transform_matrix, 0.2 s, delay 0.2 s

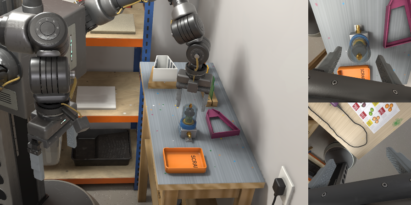R 451 -451 292, 0 0 -100, 0 -100 0, 110. L 565 142 122, 0 0 -100, 98 20 0, 75. Base. Camera 905 -1029 926, -31 77 -55, 91 42 7
right matrix: 1.000 0.000 0.000 0.451 0.000 -1.000 0.001 -0.451 0.000 -0.001 -1.000 0.292; gripper: 0.110
left matrix: -0.202 0.979 -0.001 0.565 0.979 0.202 0.000 0.142 0.000 -0.001 -1.000 0.122; gripper: 0.075
base: 0.000 0.000 0.000

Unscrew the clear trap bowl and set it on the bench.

right matrix: 1.000 -0.001 0.000 0.451 -0.001 -1.000 0.001 -0.451 0.000 -0.001 -1.000 0.292
left matrix: 0.562 0.827 -0.002 0.565 0.827 -0.562 0.001 0.142 0.000 -0.002 -1.000 0.090
